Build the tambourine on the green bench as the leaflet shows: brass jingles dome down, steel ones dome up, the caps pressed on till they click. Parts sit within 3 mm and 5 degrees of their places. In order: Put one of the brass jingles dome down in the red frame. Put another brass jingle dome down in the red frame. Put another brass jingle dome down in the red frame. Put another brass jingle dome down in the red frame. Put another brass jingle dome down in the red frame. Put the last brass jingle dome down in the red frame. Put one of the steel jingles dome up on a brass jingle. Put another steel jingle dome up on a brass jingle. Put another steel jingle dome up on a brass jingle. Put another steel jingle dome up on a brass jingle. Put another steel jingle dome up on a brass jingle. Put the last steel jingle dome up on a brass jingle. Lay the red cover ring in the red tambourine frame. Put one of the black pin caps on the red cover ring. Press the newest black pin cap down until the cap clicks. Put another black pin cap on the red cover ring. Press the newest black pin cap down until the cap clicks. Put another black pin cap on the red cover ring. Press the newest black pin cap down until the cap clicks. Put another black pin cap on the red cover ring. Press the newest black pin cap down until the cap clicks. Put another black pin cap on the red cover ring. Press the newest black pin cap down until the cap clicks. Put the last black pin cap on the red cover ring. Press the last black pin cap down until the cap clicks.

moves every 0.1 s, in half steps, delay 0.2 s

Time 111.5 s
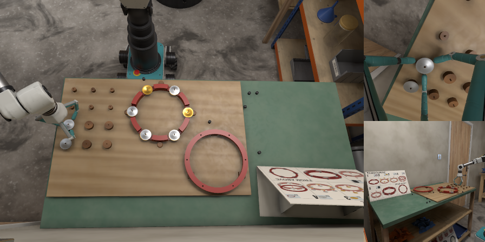C571 R399755329500600500600500501050t500469670i527516670m473516670e344651392

Rt500504498m504498498
Rt500505500i496497500m504498500
Rt500501500i499500500m504497500
Rt500501499i498499499m502498499
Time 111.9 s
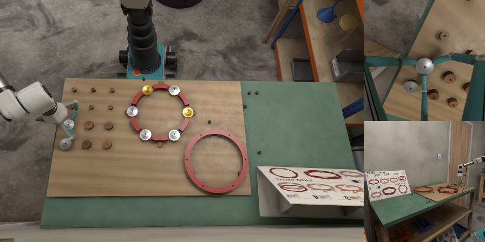C571 R399755329500600500600500501040t500474668i523513668m477514668e344651392

Rt500504498i495497497m505497497
Rt500504498
Ri496498498m503499498
Ri497498499m502499499
hold
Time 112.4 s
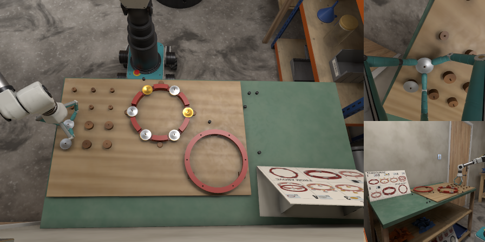C571 R399755329500600500600500501035t500477666i522512666m479512666e344651392

hold
R501478502
R504458502
R511432504
R523420507
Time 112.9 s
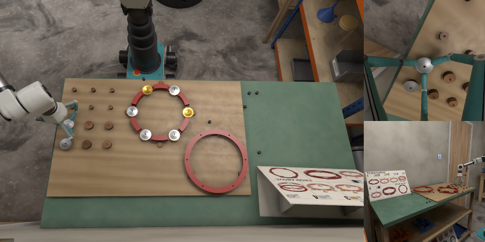C571 R399753329500600500600500501035t500477666i521512666m479512666e344650392

R553434509
R584456512e539474469
R615478516e556476455
R633490519
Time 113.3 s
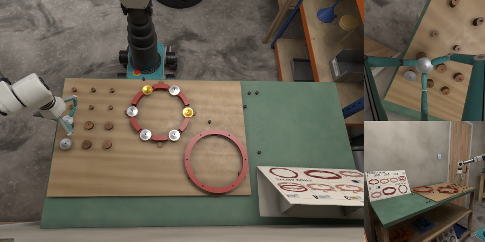C571 R405743330500600500600500501035t500477666i521512666m479512666e346645392

R643494521
R648498525
R648500522
R648498522
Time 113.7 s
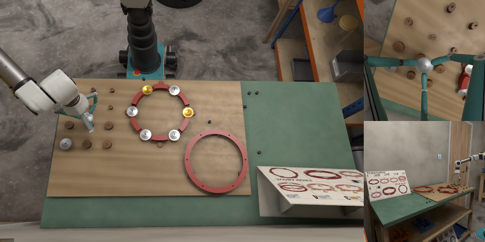C571 R427742333499600500600501501035t500477666i521512666m479512666e358642382

R648498522e604494447
R647498523
R647498520
R648498522499502498500
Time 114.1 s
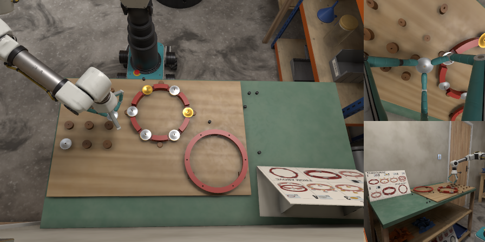C571 R451742336499600501600501501035t500477666i521512666m479512666e376641373

R648498522
R647498523
R648498522
R647500523
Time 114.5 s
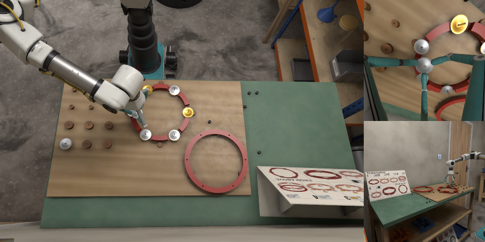C571 R475742339499600500600501500035t500477666i521512666m479512666e395641367

R648500522
R646502522
R644508523
R638516522
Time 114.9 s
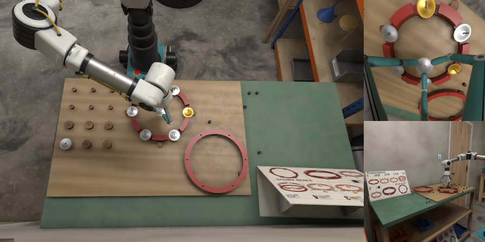C571 R498742342499600500600501500035t500477666i521512666m479512666e416644364

R616518517
R588518514
R550512508i498499500
hold
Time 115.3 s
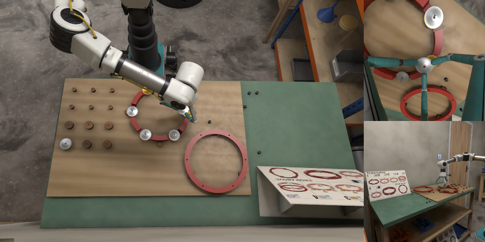C571 R518745344499600501600501500035t500477666i521512666m479512666e435649366

hold
Ri498499499
hold
hold
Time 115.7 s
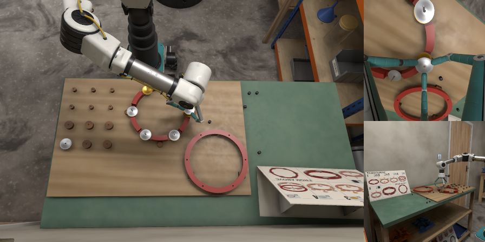C571 R521746345500600500600500500035t500477666i521512667m479512666e437650367

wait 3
R501502504
R499506506
R499510506
R501510504
R501512502
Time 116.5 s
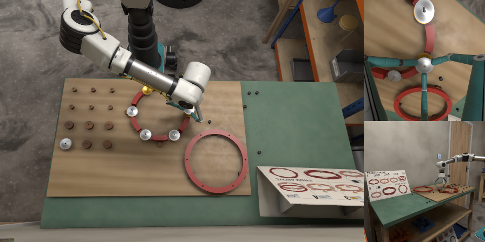C571 R521747345500600500600500500035t500477666i521512667m479512666e437650366

R501512502
R501512502
R500510503
R500510503
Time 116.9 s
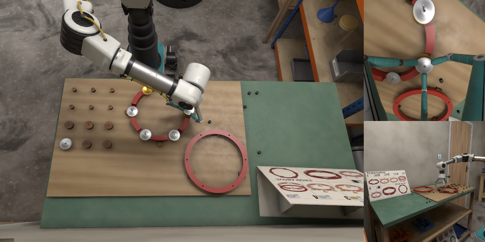C571 R521749345500600500600500500035t500477666i521512667m479512666e437651366

R500512503m501500500
R501512502
R501512502
R501512502
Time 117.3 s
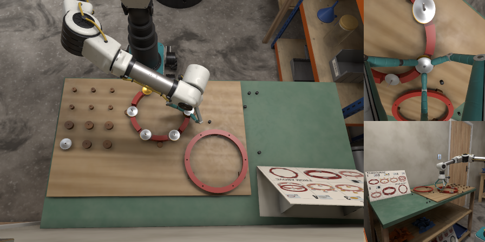C571 R521750345500600500600500500035t500477666i521512667m479512666e438652366

R501512502
R501512502
R501510502
R501506502i499499500
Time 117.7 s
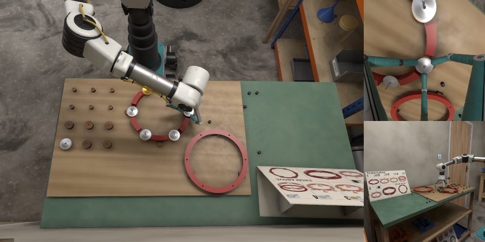C571 R521753345500600500600500500035t500477666i521512667m479512667e438654366

Rt500499500i501500500m499500500
R501500502t500498500i501501500m499501500
Rt500497500i502501500m498501500
Rt500497500i503502500m497502500
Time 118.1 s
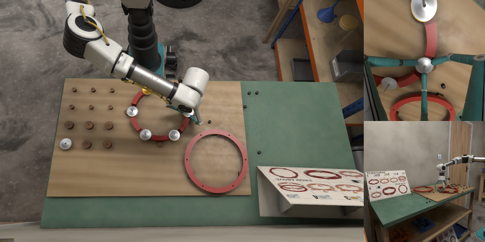C571 R521754345500600500600500500036t500476666i522512667m479512667e438655366

Rt500495503i504502503m495503503
Rt500496504i504502503
Rt500497503
hold
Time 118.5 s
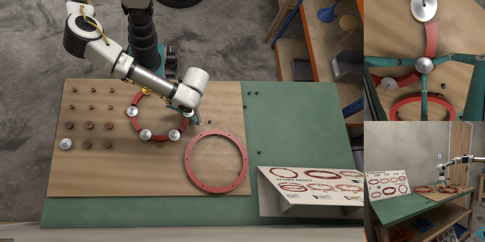C571 R521755345500600500600500500046t500471668i525515669m474515668e438655366

Rt500499501m500500501
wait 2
R500476503
R497454503
R483428498
R463420492e463446499
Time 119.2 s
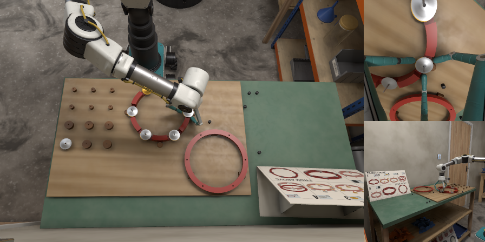C571 R521753345500600500600500500049t500469670i527516670m473515670e438653366

R427434479e433452493
R397460470
R373484463
R362494459
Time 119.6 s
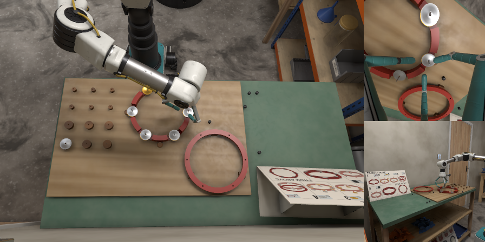C571 R516743344500600500600500500049t500469670i527516670m473515670e432646366

R359496459
R358496460
R358498460
R359498459
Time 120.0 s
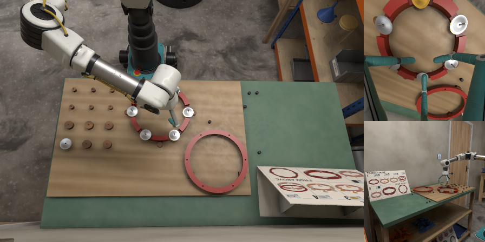C571 R492741337501600500600499500049t500469670i527516670m473515670e408643365

R361498460
R361498460
R359498459
R359498459
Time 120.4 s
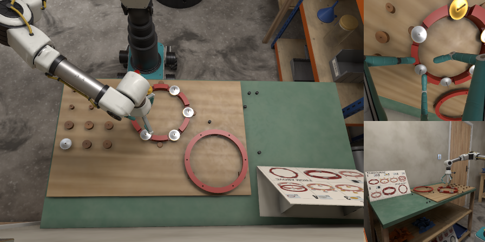C571 R469741330501600500600499500049t500469670i527516670m473515670e389643368

R359496459e411502533
R359496459e417506533
R362496459
R361498460
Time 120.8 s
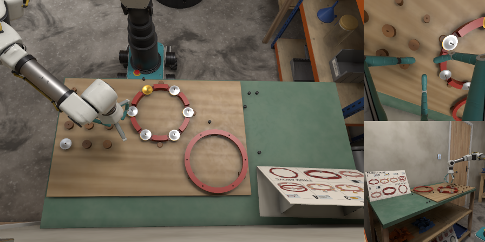C571 R445741323500600500600500500049t500469670i527516670m473515670e373643373

R361502460
R361506460
R366522461
R375538462
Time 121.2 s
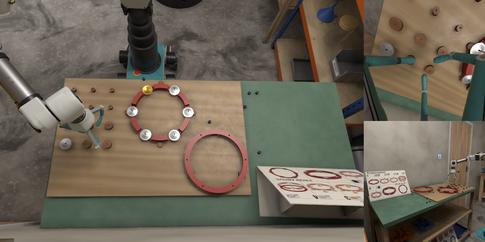C571 R423741316501600500600499500049t500469670i527516670m473515670e361646379

R399544470
R427538479
R458524490
hold
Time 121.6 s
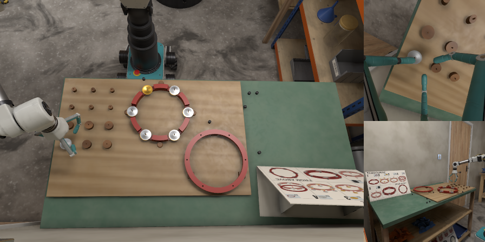C571 R403747311501600501600499500049t500469670i527516670m473515670e354651383

hold
R501498502498500501500
hold
hold
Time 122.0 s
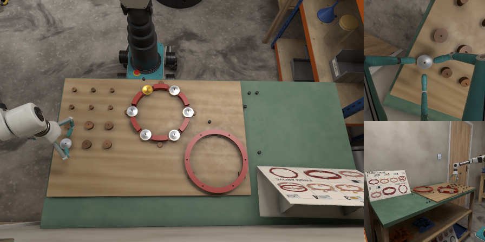C571 R399749309500600500600500500049t500469670i527516670m473515670e354652383

hold
R501510502
R501524502e507512492
R503534503
R504532502
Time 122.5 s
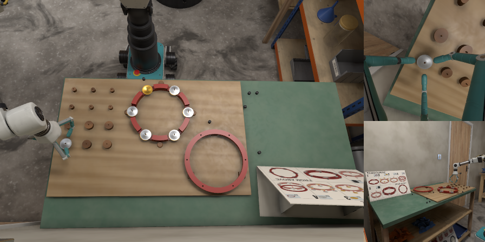C571 R399750309500600500600500500049t500469670i527516670m473515670e354653383

R504520502
hold
R501502502
Rt500503497i498499497m502499497
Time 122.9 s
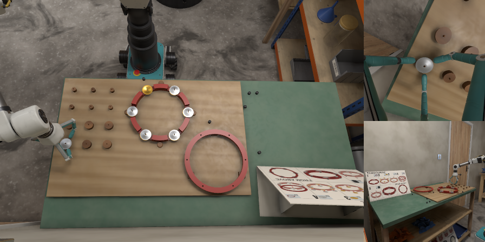C571 R399755309500600500600500500049t500469670i527516670m473515670e355654382

Rt500505497i496498497m504498497
Ri496498498
Rt500505500i496497500m504498500
Rt500505500i500500501m504497500
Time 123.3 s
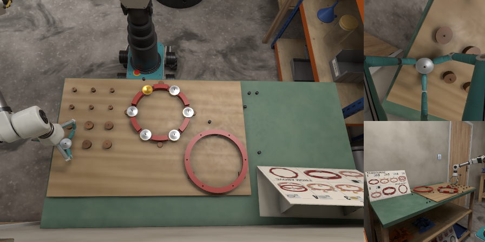C571 R399755309500600500600500500042t500473668i524514667m476514668e355654382

Rt500501499i499499499m501499499
Rt500503497i495497497m504498497
Rt500503497i494496497m505497497
Rt500503499i496497499m503498499
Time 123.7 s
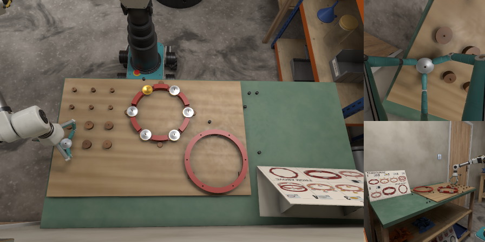C571 R399755309500600500600500500039t500475667i523514667m478513667e355654382

Rt500502500i497498499m503498499
Rt500501500m503499499
Ri496498499
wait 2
R501480502
R503458503
R508432507
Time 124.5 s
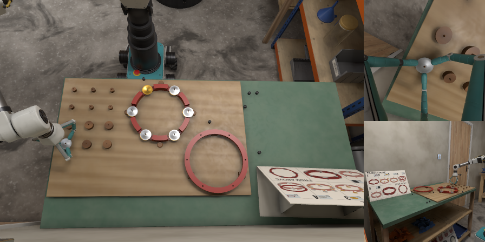C571 R399755309500600500600500500035t500477666i522512667m479512667e355654382

R518420516i497499499
R543432535
R568456553
R592478573
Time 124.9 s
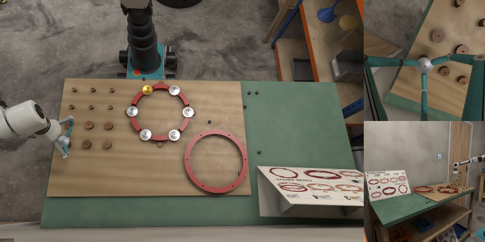C571 R401744311500600499600500500035t500477666i522512667m479512667e353649384

R606490584e515474496
R612496592e524476488
R615496595
R616498597
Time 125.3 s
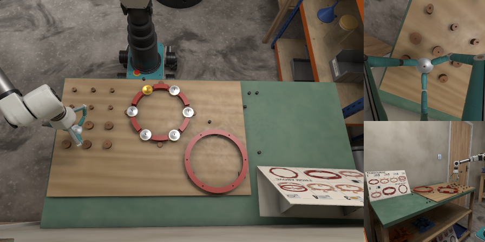C571 R417742323500600499600500500035t500477666i522512667m479512667e356644383

R616500594
R616498594
R616498594
R616498594502498499500
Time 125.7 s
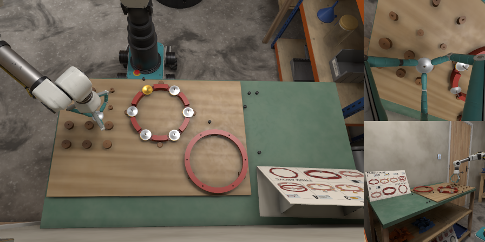C571 R435742338499600499600501500035t500477666i522512667m479512667e362641380

R616498594e573484467
R615500595
R615502595
R613508594
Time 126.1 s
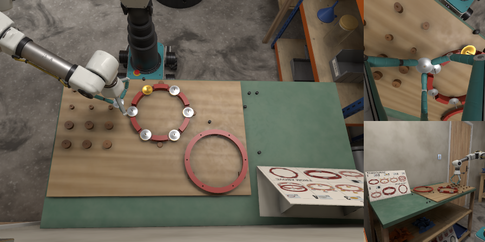C571 R454742353500600499600500501035t500477666i522512667m479512667e374638374

R610516589
R591520576e623436494
R569518557e620408512
R539510533i497498498e585414519
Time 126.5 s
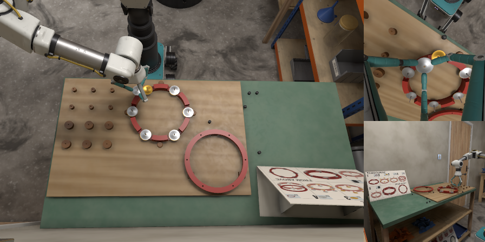C571 R470744365500600500600500501035t500477666i522512667m479512667e386637370

hold
hold
Rm502499499
hold
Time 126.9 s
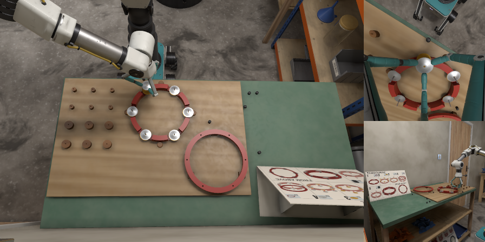C571 R477746371500600500600500501035t500477666i522512667m479512667e402624372

hold
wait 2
R503502500
R503508497
R503512497
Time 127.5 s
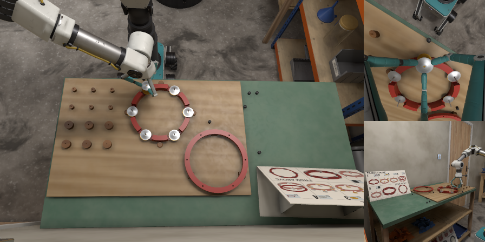C571 R477746371500600500600500501035t500477666i521512667m479512667e402624372

R503514500
R501512502
R503512503e509504498
R501512502e510500500
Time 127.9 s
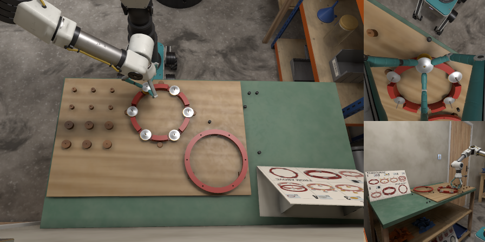C571 R477748370500600500600500501035t500477666i521512667m479512667e403626371

R501512502
R501512502
R501514502
R501514502e509504498
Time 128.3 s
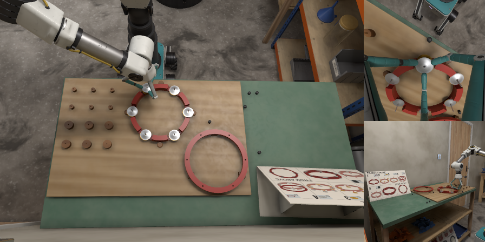C571 R477750370500600500600500501035t500477666i521512667m479512667e404626371

R501514502e513500500
R501512502
R503510503i498499499m501499500
R501508502t500501500i499499500m501500500
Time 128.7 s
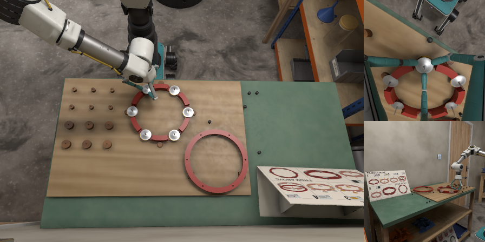C571 R477753370500600500600500501035t500477666i521512667m479512667e406626371

Rt500499500i501500500m499500500
Rt500498500i501501500m499501500
Rt500497500i502501500m498501500
Rt500497500i503502500m497502500
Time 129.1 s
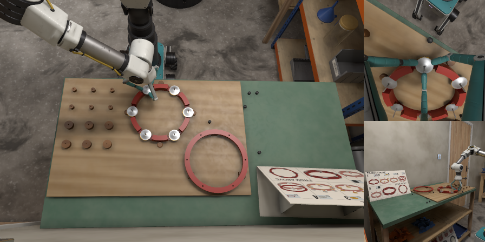C571 R477754370500600500600500501036t500476666i522512667m478512667e407626371

Rt500496503i504502503m496503503
Rt500496504m496502503
Rt500497503m498502502
Rt500498501i501501501m499501501
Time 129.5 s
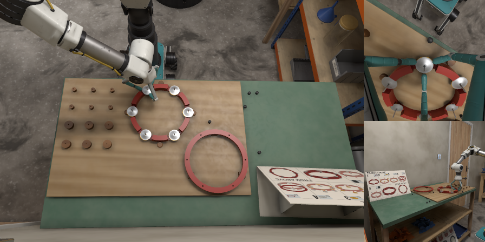C571 R477754370500600500600500501047t500471669i526515669m474515669e407626371

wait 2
R503480503
R501458502
R499428496
R495410484t500500501
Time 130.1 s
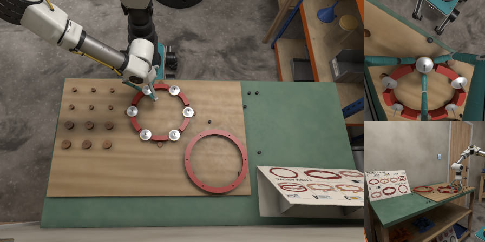C571 R477752370500600500600500501049t500469670i527516670m473516670e406625371

R488412456500496500500
R478428428501492502500
R470448401501488502500
R461460385501486502500
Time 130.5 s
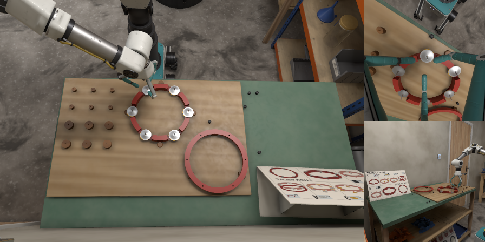C571 R475739365500600500600500503049t500469671i527516670m473516670e399620374

R458468377500486500500
R457468373498486501500
R457470373498486501500
R460470373498486501500
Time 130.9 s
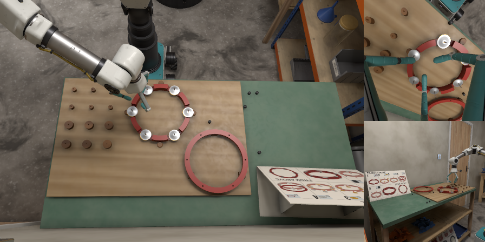C571 R468733345500600501599500510049t500469671i527516670m473516670e392624374

R460470373497486500500
R458470374497486500500
R457470373497486500500e513530484
R458470374498486501500
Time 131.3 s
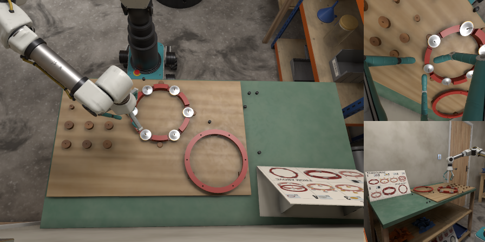C571 R461728324500600500598500518049t500469671i527516670m473516670e390629372

R460470376498486501500
R462474382498488501500
R467478401498490501500
R475482428498492501500
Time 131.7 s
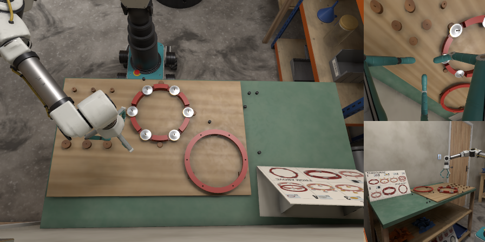C571 R454724304500600501597500526049t500469671i527516670m473516670e395635369

R487486459
hold
hold
hold
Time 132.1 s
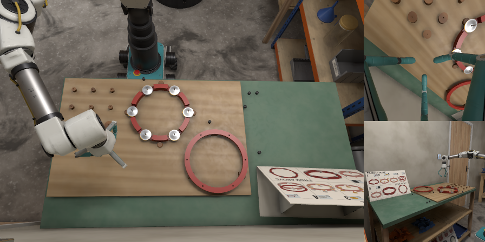C571 R451722294500600501596500529049t500469671i527516670m473516670e399638367

hold
hold
B500505500
B500514500
B500526500
